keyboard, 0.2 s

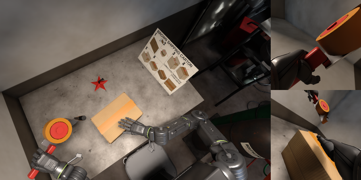R 51 863 67, -26 96 10, -90 -28 34, 25, tips 46 87 63, 22 121 81, 4 129 86, -15 122 82, -34 103 71. L -362 701 -42, -82 50 28, 39 84 -39, 0, tips 3 -20 104, 14 -31 74, 5 -27 70, -7 -21 67, -16 -26 68. Base. Camera 1821, 8 94 34, 100 -8 0

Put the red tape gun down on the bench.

R> x1 L> a1 f33 k1 q4 l7
